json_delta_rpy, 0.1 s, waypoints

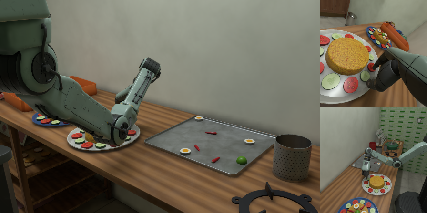R 690 186 55, 1 0 -100, 8 100 0, 24, tips 19 26 148, 20 87 150, 8 52 89, -13 48 79. Base. Camera -354 -586 547, 82 47 -33, 49 -87 -4

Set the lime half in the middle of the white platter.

{"arm": {"position": {"x": -21.8, "y": -149.7, "z": 5.2}, "rotation": {"roll": 0.0, "pitch": 0.4, "yaw": -18.6}, "grip": 0.22, "thumb": {"thumb_x": 0.0, "thumb_y": -0.7, "thumb_z": 0.0}, "index": {"index_x": -0.1, "index_y": 0.1, "index_z": 0.0}, "middle": {"middle_x": 0.0, "middle_y": 0.6, "middle_z": 0.5}, "ring": {"ring_x": 0.0, "ring_y": -0.1, "ring_z": -0.9}}, "base": {"forward": 0.2, "left": 0.0, "turn_left": 0.0}}
